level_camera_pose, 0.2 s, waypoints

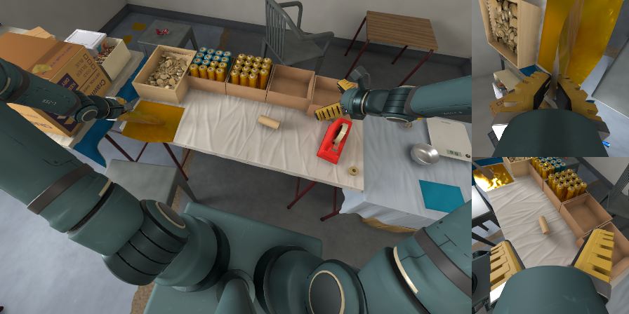R 285 458 443, -54 57 63, 64 -22 74, 87. L -421 570 501, 8 77 63, -10 63 -77, 0. Camera 742, 0 88 47, 100 0 0
R571615361446557563564478574087 L395642375508577563490563423000

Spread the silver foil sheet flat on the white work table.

L399631381508584554487555417000
